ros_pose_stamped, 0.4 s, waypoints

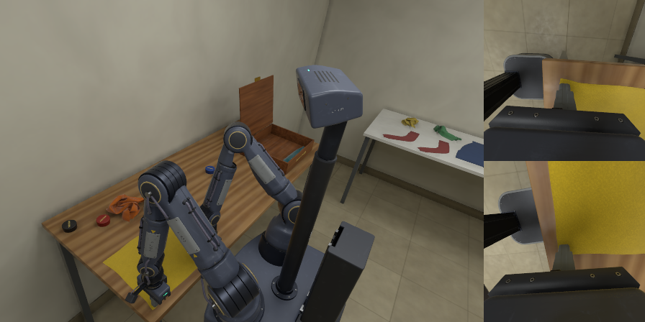R 316 -21 14, 0 0 -100, 100 -5 0, 0. L 329 244 14, 0 0 -100, 100 -6 0, 0. Base. Camera -144 619 1006, 40 -73 -55, -84 -54 11
right_pose: {position: {x: 0.3165, y: -0.0213, z: 0.0136}, orientation: {x: -0.726, y: -0.688, z: 0.000, w: 0.003}}
right_gripper: {position: 0.0000}
left_pose: {position: {x: 0.3295, y: 0.2440, z: 0.0137}, orientation: {x: 0.727, y: 0.686, z: 0.001, w: 0.001}}
left_gripper: {position: 0.0000}
base: {forward: 0.0000, left: 0.0000, turn_left: 0.000}

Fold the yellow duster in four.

right_pose: {position: {x: 0.3172, y: -0.0213, z: 0.0204}, orientation: {x: -0.726, y: -0.688, z: -0.004, w: -0.007}}
right_gripper: {position: 0.0320}
left_pose: {position: {x: 0.3298, y: 0.2440, z: 0.0203}, orientation: {x: 0.726, y: 0.688, z: 0.004, w: 0.004}}
left_gripper: {position: 0.0320}
base: {forward: 0.0000, left: 0.0001, turn_left: 0.000}
